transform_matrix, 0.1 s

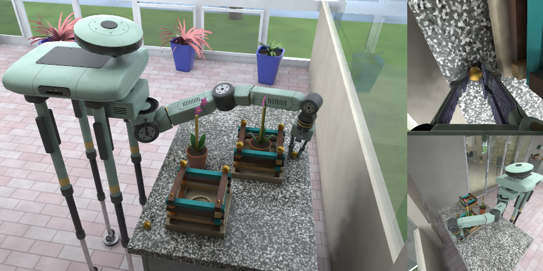R 866 20 22, -10 3 -99, -95 28 11, 24. Base. Camera 678 -1199 967, -13 80 -59, 99 16 0
matrix: -0.279 -0.955 -0.102 0.866 -0.960 0.278 0.029 0.020 0.000 0.106 -0.994 0.022; gripper: 0.024
base: 0.000 0.000 0.000

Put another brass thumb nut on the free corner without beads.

matrix: -0.279 -0.955 -0.102 0.866 -0.960 0.278 0.029 0.020 0.001 0.106 -0.994 0.029; gripper: 0.001
